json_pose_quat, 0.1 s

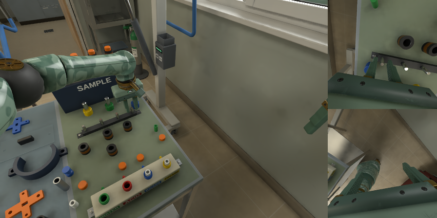R 405 -369 1079, 0 0 -100, -1 -100 0, 110. L 617 185 893, 0 0 -100, -57 82 0, 27. Base. Head 5 45. Camera 152 7 1366, 70 6 -71, 9 -100 0
{"right": {"position": [0.405, -0.369, 1.079], "rotation": [0.000, 1.000, -0.003, -0.001], "gripper": 0.110}, "left": {"position": [0.617, 0.185, 0.893], "rotation": [0.001, -0.301, 0.953, 0.000], "gripper": 0.027}, "base": [0.000, 0.000, 0.000], "head": [0.087, 0.785]}

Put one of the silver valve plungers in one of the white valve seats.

{"left": {"position": [0.618, 0.185, 0.889], "rotation": [0.001, -0.302, 0.953, 0.000]}}
